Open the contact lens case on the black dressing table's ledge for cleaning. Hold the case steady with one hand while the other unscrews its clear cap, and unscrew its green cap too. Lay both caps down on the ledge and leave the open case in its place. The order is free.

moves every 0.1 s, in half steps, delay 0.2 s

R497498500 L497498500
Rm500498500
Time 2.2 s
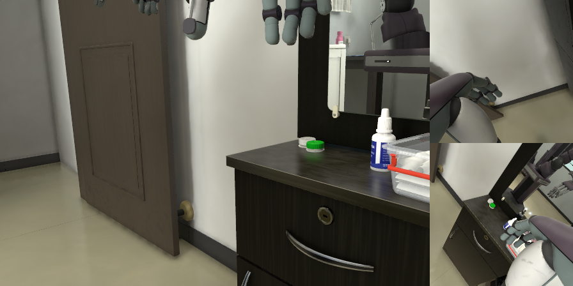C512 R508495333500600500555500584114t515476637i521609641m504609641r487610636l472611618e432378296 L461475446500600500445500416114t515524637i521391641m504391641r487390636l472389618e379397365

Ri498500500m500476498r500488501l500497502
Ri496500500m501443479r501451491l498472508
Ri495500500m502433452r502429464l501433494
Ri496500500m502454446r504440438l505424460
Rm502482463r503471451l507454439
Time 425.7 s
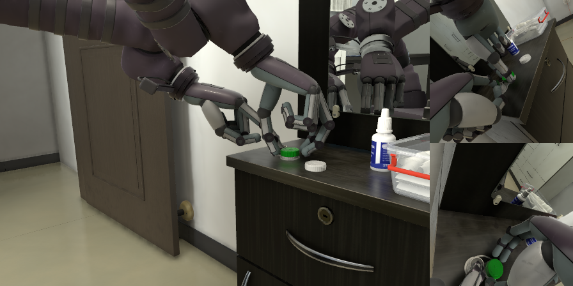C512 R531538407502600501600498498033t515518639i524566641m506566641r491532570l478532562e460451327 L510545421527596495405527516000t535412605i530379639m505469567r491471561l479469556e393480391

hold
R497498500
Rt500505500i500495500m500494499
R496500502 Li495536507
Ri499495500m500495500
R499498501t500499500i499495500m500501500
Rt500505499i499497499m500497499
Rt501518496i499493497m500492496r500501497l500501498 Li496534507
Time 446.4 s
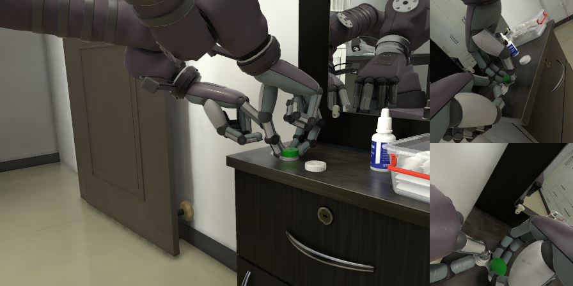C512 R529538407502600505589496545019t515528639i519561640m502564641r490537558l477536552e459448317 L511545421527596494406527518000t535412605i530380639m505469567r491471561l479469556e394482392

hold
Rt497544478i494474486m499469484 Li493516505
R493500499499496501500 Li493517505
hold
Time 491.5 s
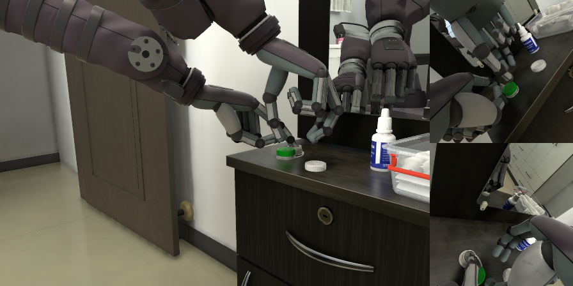C512 R533531403502600503600499498035t515517639i524567641m506567641r491532570l477532562e458448324 L515545413529596506407529480000t535412605i530381640m505469567r491471561l479469556e394472375

Li499510503
hold
Li499510503
Li499511503e500508508
L494510500
L494504500
L494498500
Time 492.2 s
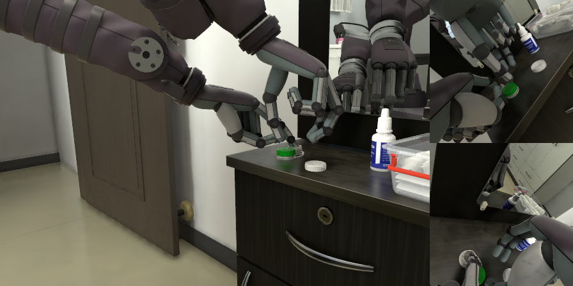C512 R533531403502600503600499498035t515517639i524567641m506567641r491532570l477532562e458448324 L516545413529596506407529480000t535412605i529382640m505469567r491471561l479469556e393472376

L494496497500500506500
L493496502500502506500
L489498509500508506500
L483500519499516504500
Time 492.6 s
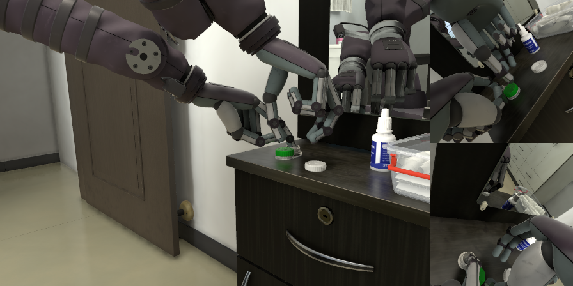C512 R533531403502600503600499498035t515517639i524567641m506567641r491532570l477532562e458448324 L515544413528596506406529480000t535412605i529387641m505469567r491471561l479469556e393471376

L474502528500522503500i500504501
L472502531499526501500i500503501
L470502530499528501500i499502501
L473500527499530501500i499502501
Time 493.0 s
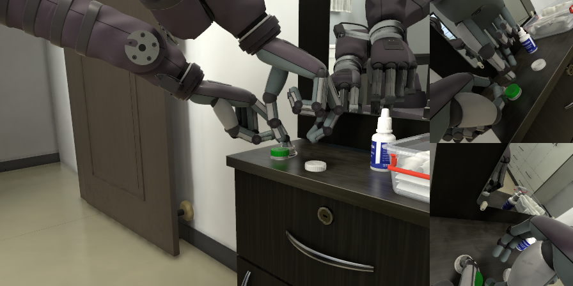C512 R533531403502600503600499498035t515517639i524567641m506567641r491532570l477532562e458448324 L514543416527596504405528486000t535412605i529388642m505469567r491471561l479469556e391470382

L476500524500530503500i499501501
L478500521500528503500i500501500
L480498517499528501500i500501500
L481498515499524501500i500501500
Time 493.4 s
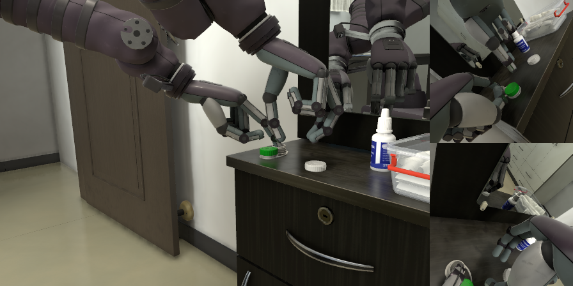C512 R533531403502600503600499498035t515517639i524567641m506567641r491532570l477532562e458448324 L510543420527596500404527501000t535412605i529385641m505469567r491471561l479469556e386469396

L485498511499522501500i500500501
L489498506499516501500i500500501
Li500501500
L496498502i500500499
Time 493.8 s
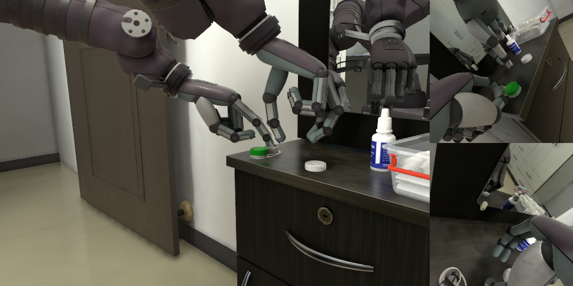C512 R533531403502600503600499498035t515517639i524567641m506567641r491532570l477532562e458448324 L507543422527596496405527514000t535412605i529384641m505469567r491471561l479469556e383473405

hold
hold
hold
hold
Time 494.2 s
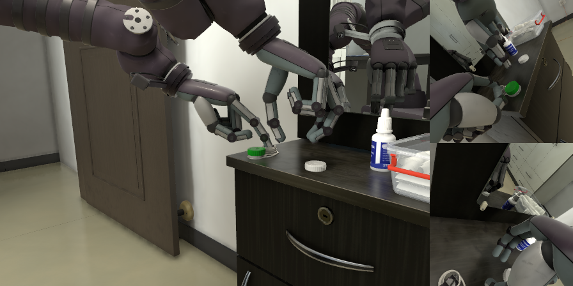C512 R533531403502600503600499498035t515517639i524567641m506567641r491532570l477532562e458448324 L506543422526596494405526518000t535412605i529383640m505469567r491471561l479469556e383475407

hold
R488498508499498499500 L497502500
R480498517 L496508499i500500501
R470500527500496500500 L494516500
R467504530500494500500 L493520499
R467506527500492500500 L494526500i500502501
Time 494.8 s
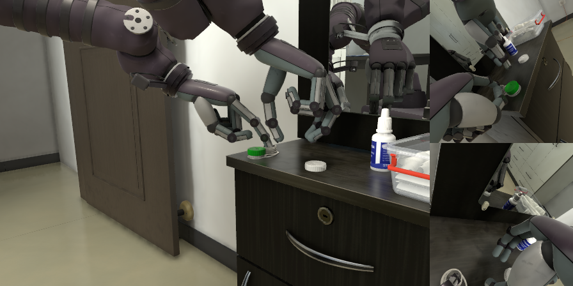C512 R531531405502600502600498498035t515517639i524567641m506567641r491532570l477532562e457448325 L506544422526596494405527518000t535412605i530381640m505469567r491471561l479469556e383475408

R470510524500492500500 L493530499i500503501
R478512518500492500500 L492532500
R486516512e508508500 L493530499i500508503
R492516506500494500500 L493526499i500509504
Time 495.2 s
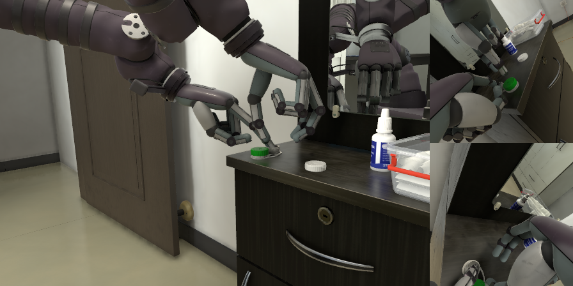C512 R526533409502600502600498502035t515517639i524567641m506567641r491532570l477532562e457448326 L506546422528596494406529518000t535412605i530373636m505469567r491471561l479469556e382475409

R496516502 Li499511505
R497514500 Li499514506
R499510501 Li498518508
Li498520508
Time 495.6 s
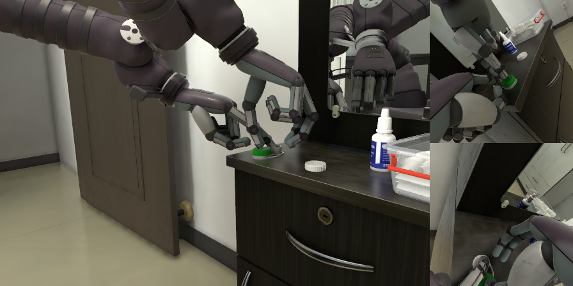C512 R525535410502600502600498505035t515517639i524567641m506567641r491532570l477532562e458448326 L506547423529595494406530518000t535412605i531369634m505469567r491471561l479469556e382475410

R499510499 Li498521509
R499510499t501500501 Li498522509
Li498524509
Li498525509
Li497527509
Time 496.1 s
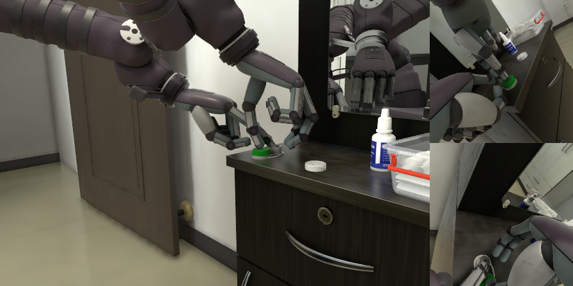C512 R525535410501600503600499506035t514517639i524567641m506567641r491532570l477532562e458449326 L506547422530595494406530517000t535412605i531371635m505469567r491471561l479469556e382476410

R497512497 L493524499i497528510
R496512496 L493528502i497530510
L494534500i497529509
R495512493 L494538500i497531509
R495514493 L493540502i497532509
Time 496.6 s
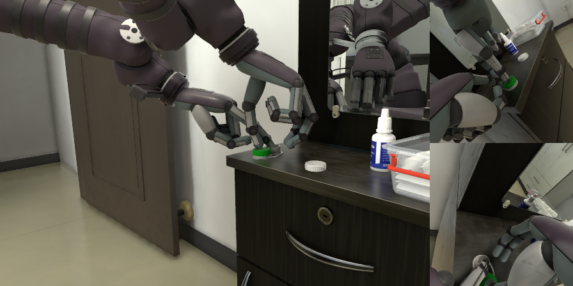C512 R525535410501600503600499506035t515517640i524567641m506567641r491532570l477532562e458449326 L506546423531595494407531517000t535412605i530375637m505469567r491471561l479469556e382476410

R494514492t500501501 L492538500i497533509
Li496534509
R494514492t499500501
Rt498499500
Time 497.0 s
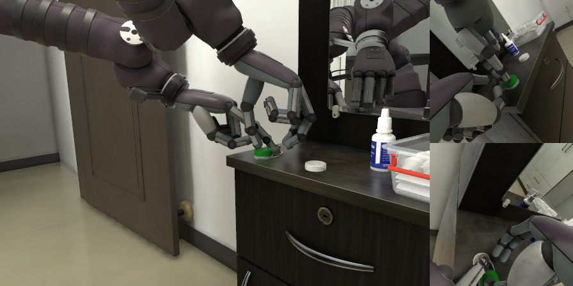C512 R524535410501600503600499506034t517518640i524567641m506567641r491532570l477532562e458448326 L507547423532594493407533517000t535412605i531375637m505469567r491471561l479469556e381477411

Rt497498500 Li495534509
Rt496496500
hold
Rt495495501 L490538499i495534509
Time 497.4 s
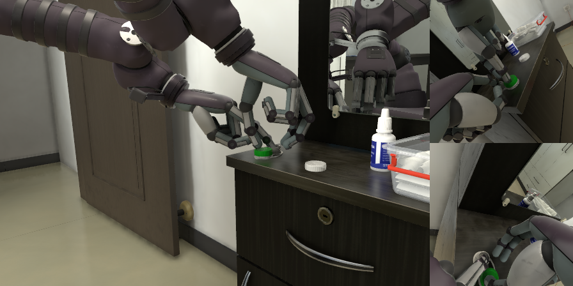C512 R523535410501600503600499506031t518521639i524567641m506567641r491532570l477532562e458448325 L507547423533594493407533517000t535412605i531376637m505469567r491471561l479469556e381477411

Rt495494501 Li495535509
R498514493t494494501
Rt494493501 L489536501
R497514489 L489536503
R495514487t493492501 L489534503
L489534506i494535508
R495514490t496493501 Li494535508
R495514490 L490536502i494535508
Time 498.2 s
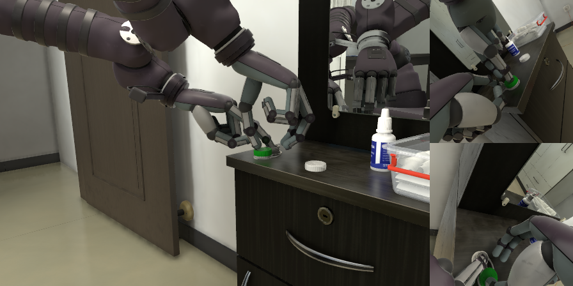C512 R523535409501600503600498505034t514518639i524567641m506567641r491532570l477532562e457447325 L507546423533594493407534517000t535412605i531379639m505469567r491471561l479469556e381477411

R495514490t498495501
R495514490 Li494533507
hold
hold
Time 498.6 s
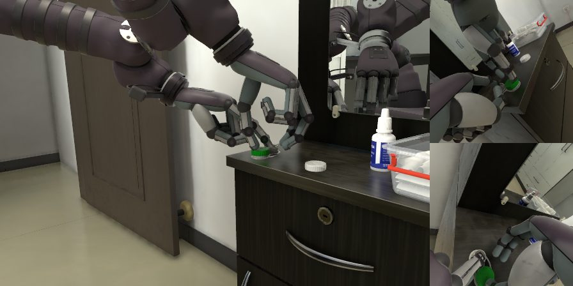C512 R523535408501600503600499505035t514517640i524567641m506567641r491532570l477532562e457447324 L507546423533594493407534518000t535412605i530381639m505469567r491471561l479469556e381477412

Rt497494501
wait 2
R500514497
R501514501
R506514505t496493501
R509514511t497494500
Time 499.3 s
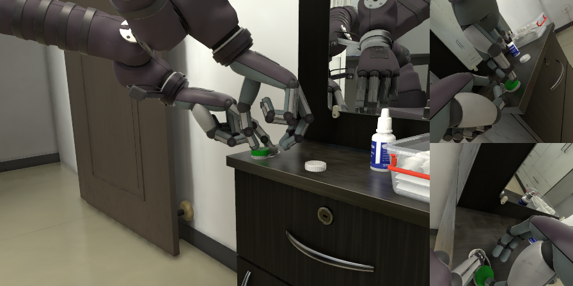C512 R523535408501600503600498505034t515518640i524567641m506567641r491532570l477532562e457447324 L507546423533594493407533518000t535412605i530381639m505469567r491471561l479469556e381477411

R509514511 L490536505504502517500
R508514510t500497500 L492534506504504517500
R505514507 L490532508502506518500
Rt504502501 L492528509501508517500
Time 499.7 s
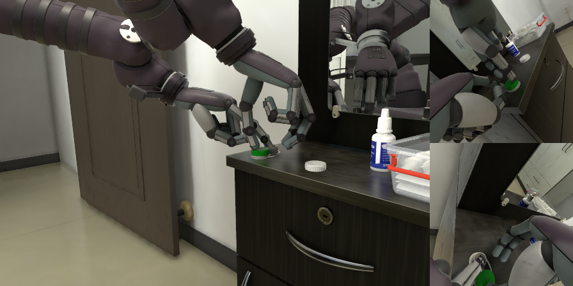C512 R524535410501600503600499505040t510512639i524567641m506567641r491532570l477532562e458448326 L507546423532594493407533518000t535412605i530381639m505469567r491471561l479469556e381477412

Rt506504501 L491526510499508518500i495532507
R500514500500502497500t507506501 L492524509499510518500
Rt505507500 L492522506501512517500
R500514497t504507500 L493522505501512517500i498527506
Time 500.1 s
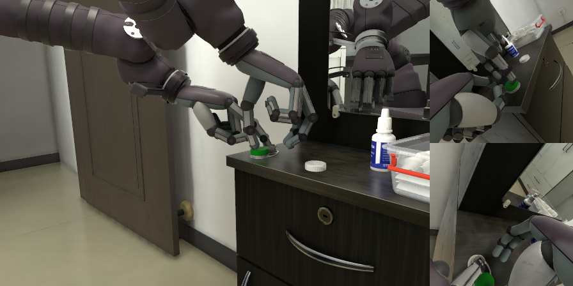C512 R525535411501600502600499506041t512511640i524567641m506567641r491532570l477532562e458449327 L507545424531595490408532521000t535412605i528384640m505469567r491471561l479469556e382479412

Rt503507500 L493520505501512517500i499526505
Rt502506500 L493520505501512517500i499524505
R497514494t502505500 L494516503501512514500i500524504
R495514493 L494514500501514514500i500523504
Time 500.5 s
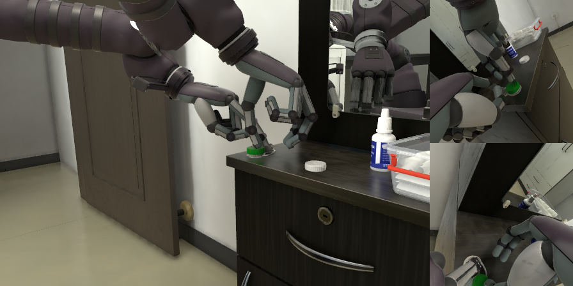C512 R525535411501600503600499505035t516517640i524567641m506567641r491532570l477532562e458449327 L507544426527595487408530525000t535412605i527388642m505469567r491471561l479469556e385485411

Rt501501500 L498508493502514513500e541562461
R497514494 L496510496502512513500e538564461
Rt499498501 L489518501502508513500i500517503e528554472
Rt499497501 L485520505501506511500i501512502e518540486
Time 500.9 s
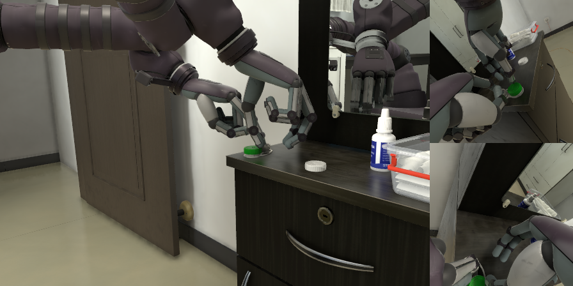C512 R524535410501600503600499505031t517521639i524567641m506567641r491532570l477532562e458448326 L508543427524596484409528531000t535412605i526395644m505469567r491471561l479469556e390493407

Rt498497501 L486520504i502511502e511526488
Rt497496501 L489518501i502510502e512518484
Rt497495501 L490516499i502509502e513514477
Li501508502e514510475
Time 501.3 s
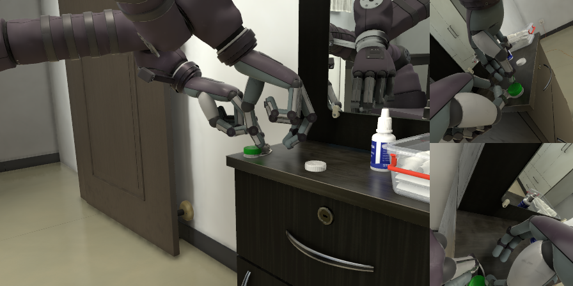C512 R524535410501600503600498505031t517521639i524567641m506567641r491532570l477532562e458448326 L507543427522596482409527533000t535412605i528393644m505469567r491471561l479469556e392498405

Rt497494502 Li500507501
Rt496493502 Li500506501
Li500505501e507506490
Rt497494501 Li500503501
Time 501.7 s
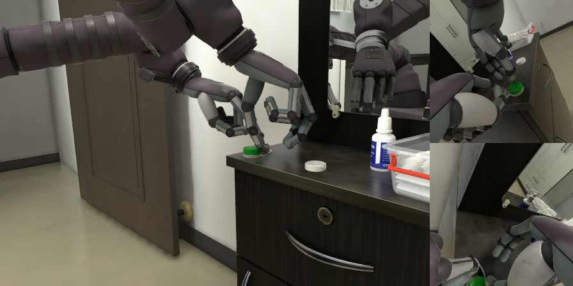C512 R524535410502600503600498505032t516520639i524567641m506567641r491532570l477532562e458448326 L507543428521596482409526533000t535412605i530391643m505469567r491471561l479469556e393498402

Rt497493501 Li499502501
L496514496i499501500
Rt497493500 L497516494502502507500i499501500e491526524
Rt497492500 L496512496i499500500e479550553
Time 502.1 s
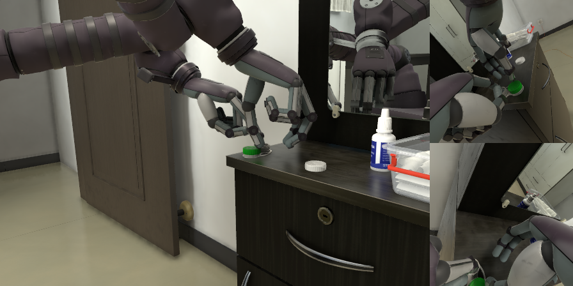C512 R524535410502600503600498505033t515519640i524567641m506567641r491532570l477532562e458448326 L506543428521596482409526533000t535412605i530389643m505469567r491471561l479469556e394499401

L492506500i499500500e479550553
Re504506501 Li499500500e483538536
Rt500496501e506502503 L493504502504500504500
hold
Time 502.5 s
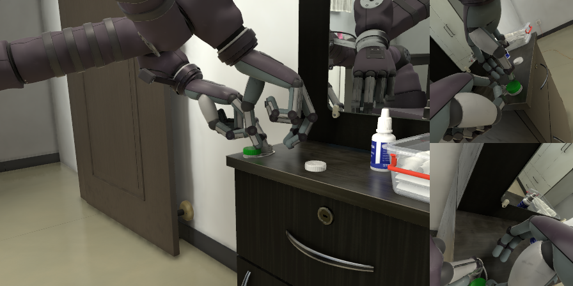C512 R525535410501600503600498505036t513516639i524567641m506567641r491532570l477532562e458449326 L507544427520596481410525534000t535412605i530384641m505469567r491471561l479469556e391503407

Li498503501
Rt500497501
Rt501497501 Li497503502
hold
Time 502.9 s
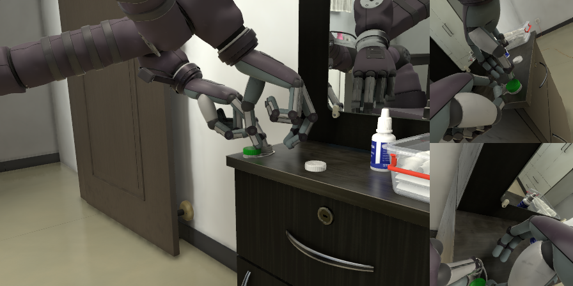C512 R525535410501600503600498505036t514516639i524567641m506567641r491532570l477532562e458448326 L506544427519597483409524535000t535412605i531382640m505469567r491471561l479469556e390505409

Rt501498501 Li497504502
Rt502498501
R496510499
R496500499t502498501
R496490499 L496504502
R496482499t502498501 Li498505501
R497474494500494494500
R495472485501482487500t500501500
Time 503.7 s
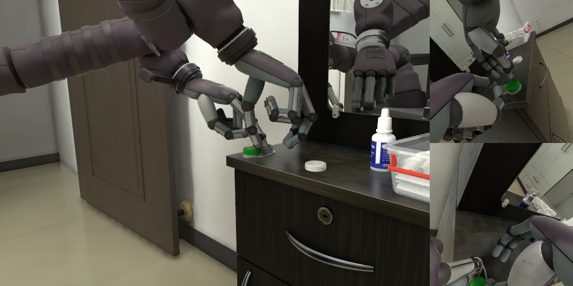C512 R524535410501600502600499505035t515517640i524567641m506567641r491532570l477532562e458448326 L506544427519597482410524535000t535412605i529381640m505469567r491471561l479469556e390505409

R492478474502470480500t499502499 Li499505502
R487486464503462479500
R480490457505458477500 L496504502501496501500e499516507
R474494455506456476500e463464431 L496504499501492501500e482538529
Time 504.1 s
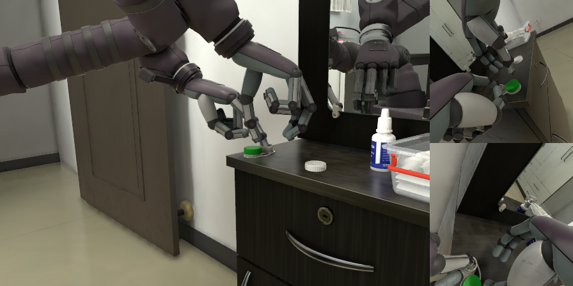C512 R524531407508600503598492515036t515516640i524567641m506567641r491532570l477532562e454443320 L506544427519597483409524535000t535412605i529382640m505469567r491471561l479469556e390505409

R468498452507456477500 L493504493503486503500i500505502
R463504448509458478500 L491504486503478503500
R461510451509460481500 L491506481504476501500
R467512459508468485500 L492506482503478500500i499505502
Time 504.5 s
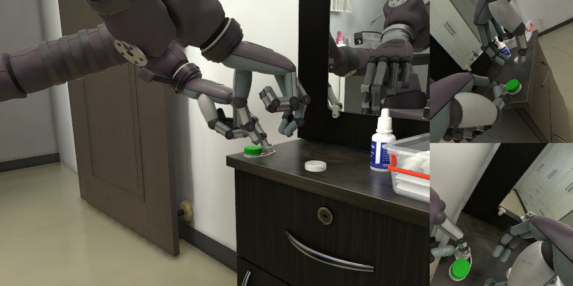C512 R522530402519598509591479535035t515517640i524567641m506567641r491532570l477532562e449439312 L506544427519597483408524532000t535412605i529383640m505469567r491471561l479469556e387509413

R472512469507476490500e495502455 L492506485501482501500
R476516476504480493500e511514456 L495506487501486501500
R479516478504482493500e523526445 L495506490501488501500
R481516480504482493500e535540429 L495506490501488501500
